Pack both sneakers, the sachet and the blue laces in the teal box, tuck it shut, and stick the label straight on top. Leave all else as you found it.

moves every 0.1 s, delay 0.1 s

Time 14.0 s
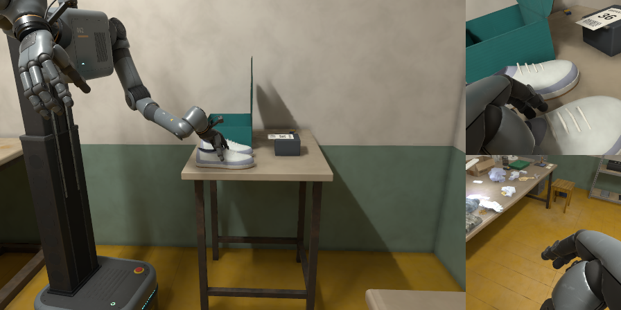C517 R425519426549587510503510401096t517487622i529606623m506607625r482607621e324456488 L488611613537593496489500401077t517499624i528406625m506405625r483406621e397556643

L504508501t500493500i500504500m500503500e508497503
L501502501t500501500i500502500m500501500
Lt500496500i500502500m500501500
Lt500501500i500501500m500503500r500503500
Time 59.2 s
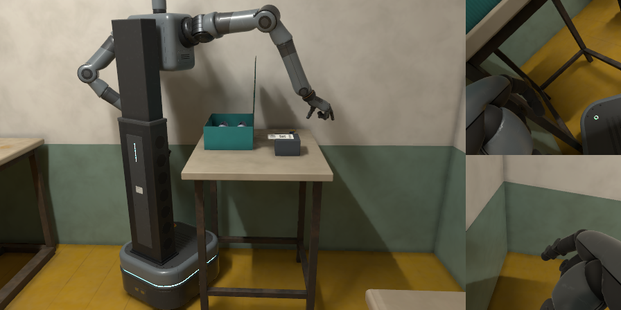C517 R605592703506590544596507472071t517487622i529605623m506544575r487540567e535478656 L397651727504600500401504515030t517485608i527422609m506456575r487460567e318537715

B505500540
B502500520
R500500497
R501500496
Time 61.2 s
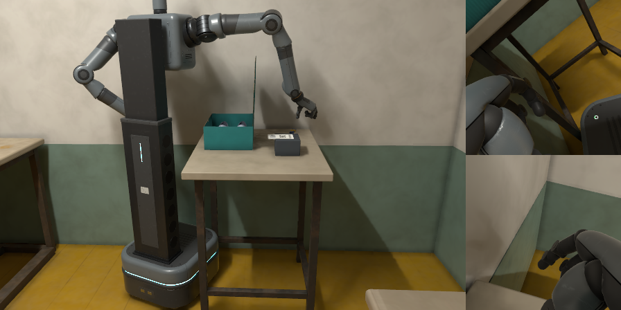C517 R593599737500590544598507484051t517500624i528591625m506544575r487540567e541481681 L393651727504600500400504502030t517485608i527422609m506456575r487460567e316537706

R489508509500500501500t500503499i500496496
R489508509t500504496i500495493
R489508509t500505493i500497494
R488508509t500505493i500496493
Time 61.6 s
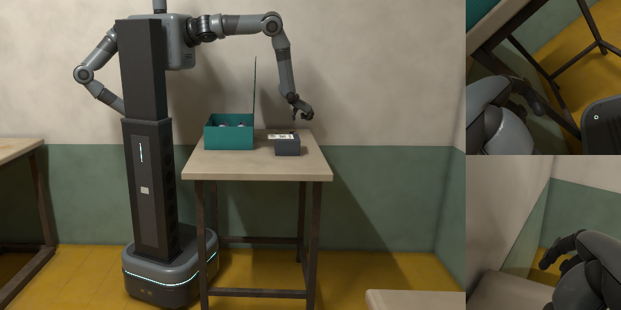C517 R589603741500590544598508484043t517505622i527585620m506544575r487540567e541483684 L393651727504600500400504502030t517485608i527422609m506456575r487460567e316537706

R489508508t500504493i500497495
R489508508t500505493i500495493
R489508509t500505493
R489508509t500504500i500496499
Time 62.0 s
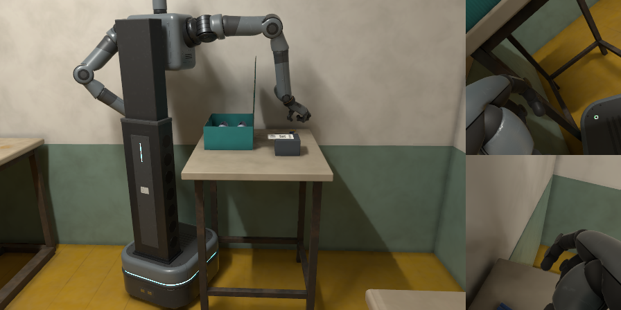C517 R585606744500590544598508484035t517510614i527581613m506544575r487540567e541485687 L393651727504600500400504502030t517485608i527422609m506456575r487460567e316537706

R490508508t500512498i499489497m500500497r500500497
R490507508t500503497i500498499m500500501r500500499
R494504505t500506498i500495498m500500499r500500499
Rt500497498i501504500m500500502r500500502
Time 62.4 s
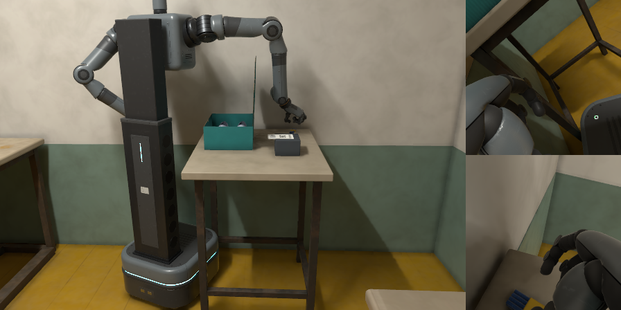C517 R580609748500590544598508484022t517520610i526572609m506544573r487540565e541488691 L393651727504600500400504502030t517485608i527422609m506456575r487460567e316537706

Rt500498499
Rm500500501r500500501
hold
hold
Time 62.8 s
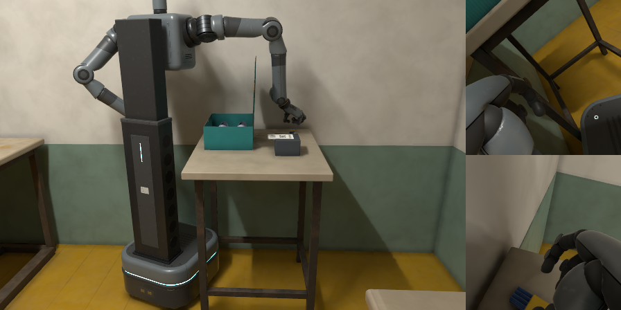C517 R580610748500590544598508484026t517517608i527576609m506544575r487540567e541488691 L393651727504600500400504502030t517485608i527422609m506456575r487460567e316537706

R499508500499502500500
R499517500499503500500
R499523500500503500500
R500524500500502500500
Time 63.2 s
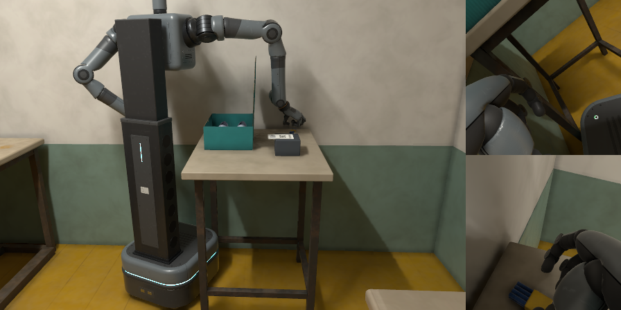C517 R580614748501590544598508481026t517517608i527576609m506544575r487540567e541490694 L393651727504600500400504502030t517485608i527422609m506456575r487460567e316537706

R499522499
R499517499
R500509500
hold
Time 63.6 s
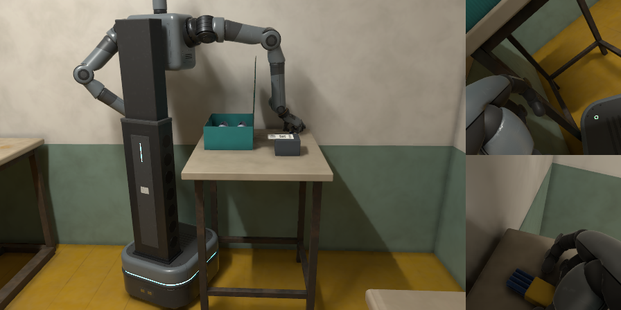C517 R580622748501590544598508480026t517517608i527576609m506544575r487540566e540498697 L393651727504600500400504502030t517485608i527422609m506456575r487460567e316537706

R499503500r500500501
hold
R499502500
R499501500
hold
Rm500500501r500500501
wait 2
R500501500t500503500i500497500
Rt500505500i500495500
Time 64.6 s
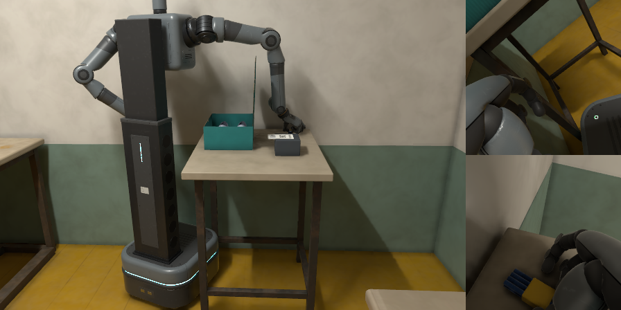C517 R580622748501590543598508480026t517517608i527575609m506544575r487540566e540499697 L393651727504600500400504502030t517485608i527422609m506456575r487460567e316537706

Rt500504500
Rt500499500i500495500
Rt500499499i500495500
R500500500i500495500
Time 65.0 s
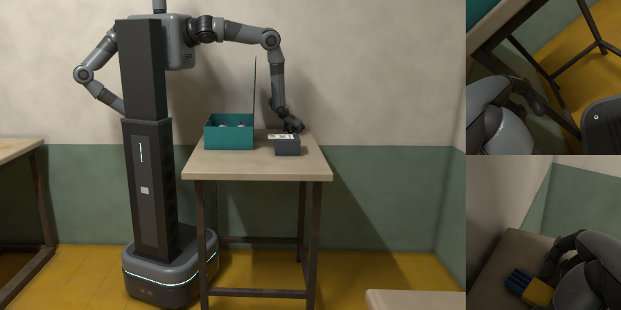C517 R580622748501590543598508480022t518517608i526569609m506544575r487540567e540499697 L393651727504600500400504502030t517485608i527422609m506456575r487460567e316537706

Ri500495500
Ri500495500
Ri500495500
Ri500495500
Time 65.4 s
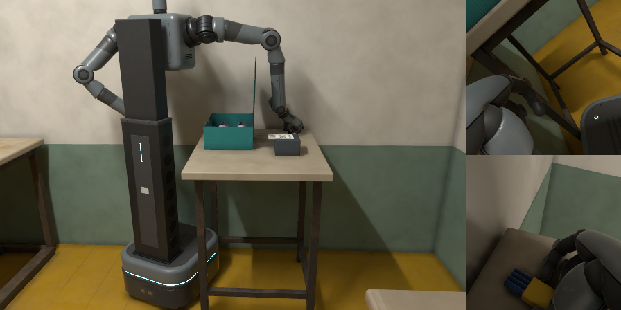C517 R580622748501590543598508480019t518517607i525563609m506544575r487540567e540498697 L393651727504600500400504502030t517485608i527422609m506456575r487460567e316537706

Ri500495500
Ri500495500
Ri500495500
Rt500502500i500499499m500500499r500500499
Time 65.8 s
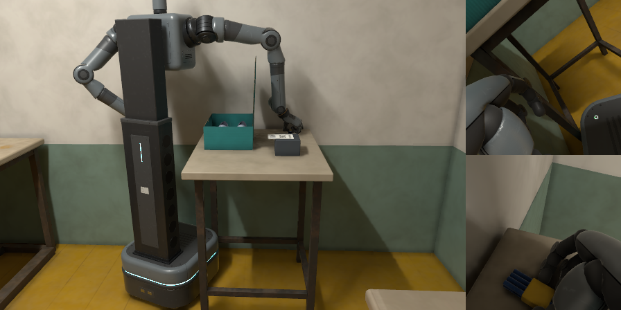C517 R580622748501590543598508480017t518517607i525558610m506544575r487540567e540498697 L393651727504600500400504502030t517485608i527422609m506456575r487460567e316537706

R500501500t500505500i500498498m500500497r500500497
hold
R500501500t500504499i500496498m500500497r500500497
Ri500495497m500500497r500500497
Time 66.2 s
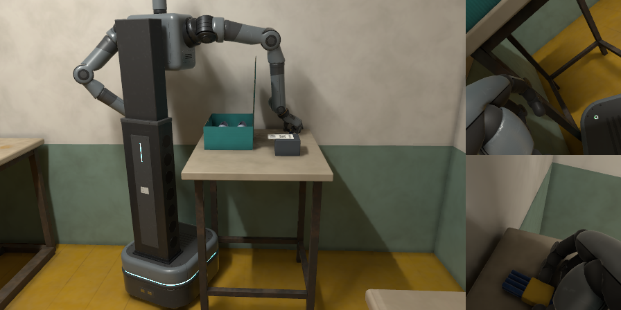C517 R580622748501590544598508480014t517521608i525559609m506544572r487540564e540499697 L393651727504600500400504502030t517485608i527422609m506456575r487460567e316537706

Rm500500497r500500497
Rm500500497r500500497
hold
R500501500i500495498m500500497r500501498
hold
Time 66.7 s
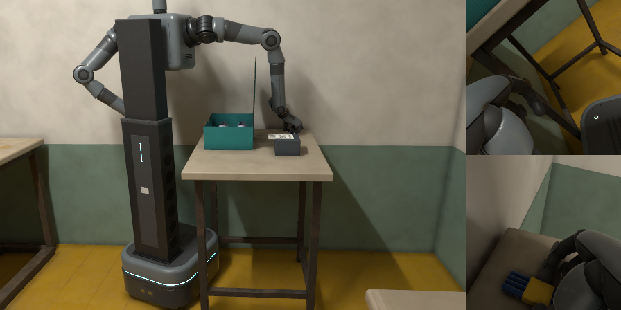C517 R580622748501590544598508480014t517521607i525559609m506544567r487541559e540499697 L393651727504600500400504502030t517485608i527422609m506456575r487460567e316537706

hold
Rm500500498r500501499
hold
hold
R500496500
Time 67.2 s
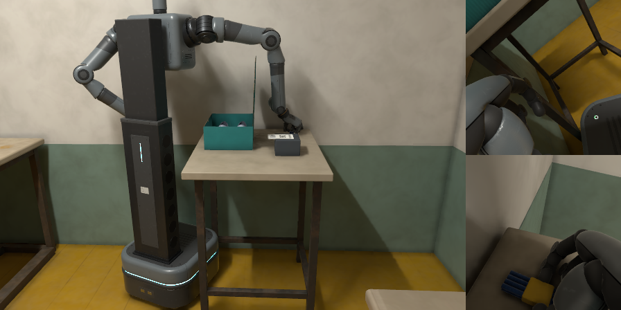C517 R580622748501590544598508480014t517521607i525559609m506544565r487542559e540499697 L393651727504600500400504502030t517485608i527422609m506456575r487460567e316537706

R501491500
R503485500
R506481500501499501500
R510474499502498502500
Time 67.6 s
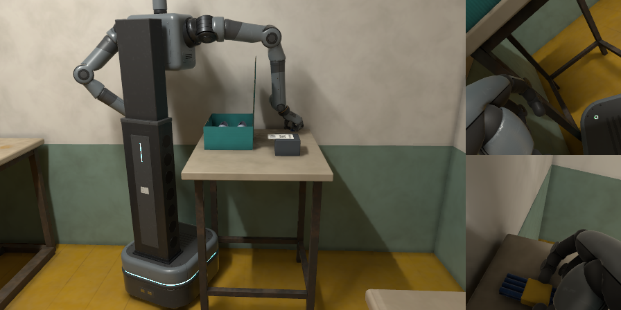C517 R580618748501590544598508480013t517521607i525558609m506544565r487542559e540496696 L393651727504600500400504502030t517485608i527422609m506456575r487460567e316537706

R516466499502498502500
R518462499502498501500
R517464499503498501500
R513471500502498501500
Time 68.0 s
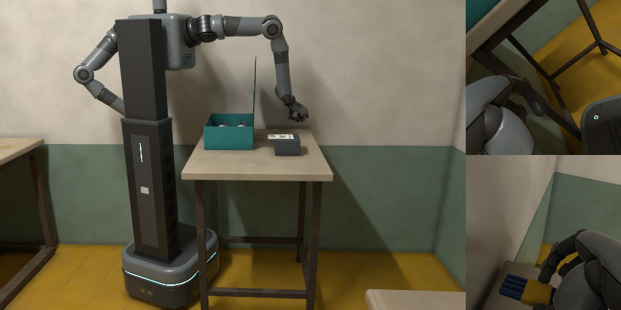C517 R587604747498589546598511483013t517521607i525558609m506544565r487542558e541486689 L393651727504600500400504502030t517485608i527422609m506456575r487460567e316537706

R509481500501498501500
R505490500501499501500
hold
hold
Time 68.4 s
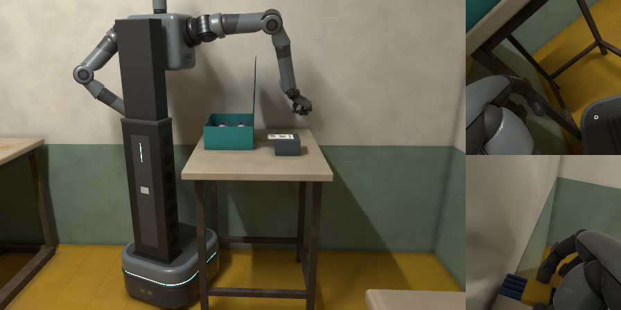C517 R590596747496588548598513486013t517521607i525558609m506544565r487542558e541480683 L393651727504600500400504502030t517485608i527422609m506456575r487460567e316537706

hold
B500500497
B499500488
B498500474
R501500498 B497500460
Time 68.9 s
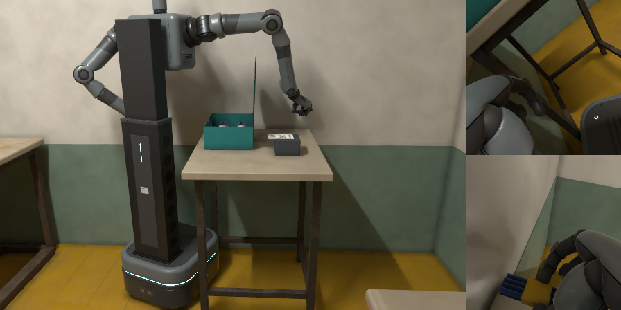C517 R590596745496588548598512485013t517521607i525558609m506544565r487542558e541480682 L394651727504600500400504503030t517485608i527422609m506456575r487460567e316537706

B496500448
B495500439
R500500498 B494500432
L500500500 B494500427
